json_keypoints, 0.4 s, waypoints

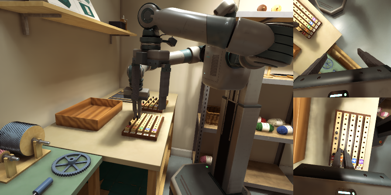R 590 103 871, -10 -23 -97, -92 38 0, 11. L 603 460 1065, 0 -1 -100, -50 87 0, 128. Base. Camera 708 1022 1229, -17 -95 -26, -99 16 5
{"right": {"points": [601.5, 129.8, 987.5, 604.0, 96.6, 871.2, 575.4, 108.5, 871.3]}, "left": {"points": [603.4, 460.3, 1185.2, 566.1, 523.7, 1064.9, 640.3, 395.6, 1065.5]}, "base": [0.0, 0.0, 0.000]}

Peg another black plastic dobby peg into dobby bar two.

{"right": {"points": [601.5, 128.5, 965.9, 602.2, 96.0, 849.6, 577.3, 106.4, 849.7]}, "left": {"points": [603.4, 460.2, 1185.1, 566.1, 523.7, 1064.9, 640.3, 395.6, 1065.4]}}
